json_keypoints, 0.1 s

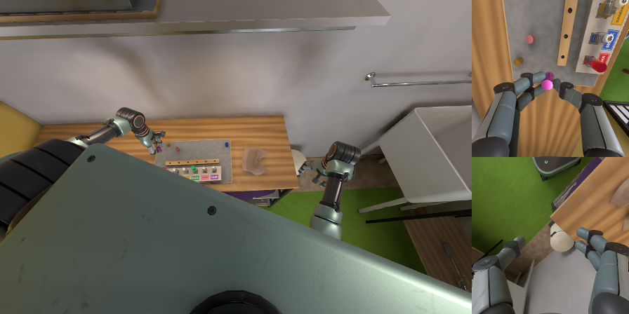R 453 -206 163, 0 0 -100, 32 95 0, 80, tips 0 -49 146, 12 48 146, -12 48 146. L 327 535 141, 0 1 -100, -89 -46 0, 9, tips 0 11 145, 12 -15 146, -12 -14 146. Base. Head 22 64. Camera 108 24 865, 40 16 -90, 37 -93 0
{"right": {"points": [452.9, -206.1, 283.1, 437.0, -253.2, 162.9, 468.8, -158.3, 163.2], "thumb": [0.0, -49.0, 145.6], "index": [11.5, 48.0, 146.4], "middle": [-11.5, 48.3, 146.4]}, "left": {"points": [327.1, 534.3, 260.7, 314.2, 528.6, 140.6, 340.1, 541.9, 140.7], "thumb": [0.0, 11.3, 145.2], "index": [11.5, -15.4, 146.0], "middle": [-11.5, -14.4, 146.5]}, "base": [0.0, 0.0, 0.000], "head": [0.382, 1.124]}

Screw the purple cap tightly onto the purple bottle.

{"right": {"points": [452.9, -206.5, 283.0, 437.0, -253.6, 162.8, 468.9, -158.5, 163.2], "thumb": [0.0, -48.8, 145.5], "index": [11.5, 48.1, 146.3], "middle": [-11.5, 48.5, 146.2]}, "left": {"points": [334.0, 489.8, 264.7, 326.0, 482.2, 144.8, 339.2, 497.3, 144.6], "thumb": [0.0, 1.2, 140.7], "index": [11.5, -7.7, 143.4], "middle": [-11.5, -5.8, 143.6]}, "base": [0.1, -0.1, -0.001], "head": [0.381, 1.124]}
